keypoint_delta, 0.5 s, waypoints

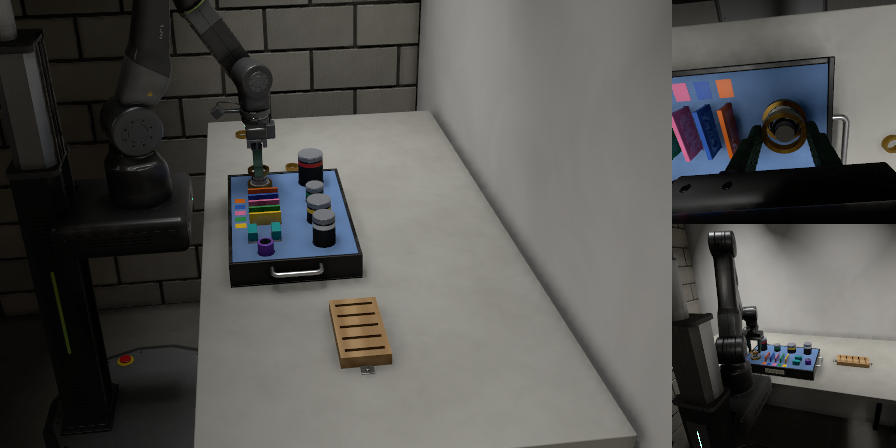R -195 798 1722, 0 100 0, -13 0 99, 50. Base. Camera 903, 0 49 87, 100 1 0

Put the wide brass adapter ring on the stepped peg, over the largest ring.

R501504499497500512500499493 B500499500
